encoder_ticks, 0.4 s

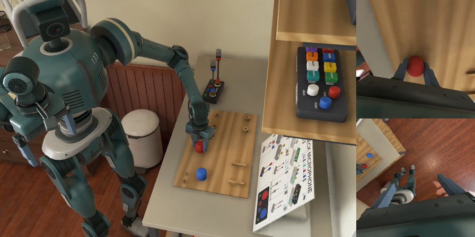R joints -8 131 41 110 -41 98 -138, 321 -265 533, 0 0 -100, 0 -100 0, 110. L joints 20 53 -45 106 -129 82 -48, 367 292 30, 0 0 -100, 100 4 0, 39. Torso joints 498. Base. Camera 931 -518 1152, -46 55 -69, 80 59 -6
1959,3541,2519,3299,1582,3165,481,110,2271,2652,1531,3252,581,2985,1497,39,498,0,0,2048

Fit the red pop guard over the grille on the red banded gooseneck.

1959,3542,2519,3299,1582,3165,482,110,2295,2746,1588,3330,680,3035,1492,29,498,0,0,2048
